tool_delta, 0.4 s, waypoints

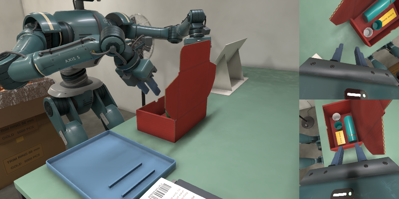R -2 216 654, 45 79 42, 77 -9 -64, 36. L 209 204 948, 4 97 -25, -100 4 -2, 36. Base. Camera 401, -1 35 94, 100 3 0

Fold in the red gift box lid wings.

R461542452510524505500 L520499476490497534500 B500500500
